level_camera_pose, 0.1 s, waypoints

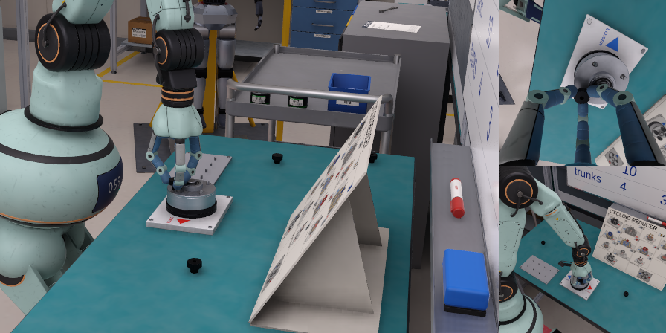R -114 575 1483, 0 100 0, 95 0 -30, 19, tips 0 -18 146, 14 8 146, -16 9 146. Base. Camera 656, 2 34 94, 100 -5 0
R472644621500600500595500470019t500500500i500500500m500500500 B500500500

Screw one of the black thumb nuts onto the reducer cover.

R471644621500600500549500413004t500512495i486491492m515488491
